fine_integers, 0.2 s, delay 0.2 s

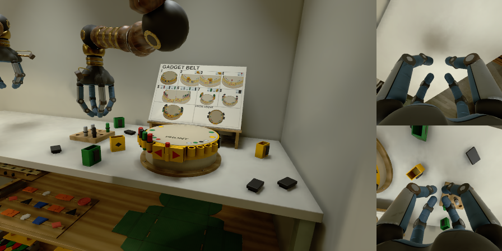R 548 -51 142, -2 -1 -100, 58 82 -2, 24, tips 0 -22 179, 22 0 179, 0 22 179, -21 0 178. L 640 519 216, 0 0 -100, 0 -100 0, 50, tips 0 35 179, 34 0 178, 0 -35 179, -35 0 179. Base. Camera -138 -578 303, 95 21 -25, 23 -97 4
54772,-5082,14150,-9450,-29809,189,2411,0,-2166,17891,2187,0,17865,5,2206,17903,-2146,-46,17832,64048,51907,21555,31413,-1,-26,4961,0,3456,17890,3437,1,17834,5,-3465,17873,-3480,4,17873,0,0,0

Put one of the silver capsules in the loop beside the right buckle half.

57842,3027,12578,-11798,-29079,105,2355,0,-2094,17814,2200,0,17865,5,2188,17866,-2083,-47,17864,64059,51964,21524,31393,0,-34,4985,0,3464,17889,3475,1,17849,4,-3485,17844,-3508,3,17845,6,10,4
